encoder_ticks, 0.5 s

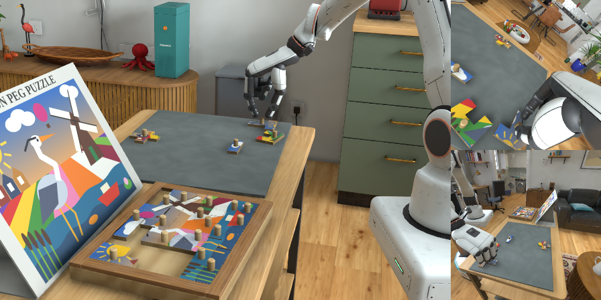R joints 72 27 94 31 53 -100, 375 -554 813, 1 0 -100, 97 -26 1, 3, tips 22 49 177, 22 85 179, 9 62 105, -14 57 94, -30 55 85. Torso joints 364. Base. Camera 555 983 1301, -5 -93 -37, -100 4 3
2864,2354,3120,2403,2657,911,3,22,49,177,22,85,179,9,62,105,-14,57,94,-30,55,85,364,0,0,2048

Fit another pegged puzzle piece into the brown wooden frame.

2864,2364,3128,2421,2641,896,4,22,49,177,23,84,179,9,62,105,-14,57,93,-30,55,85,364,0,0,2048
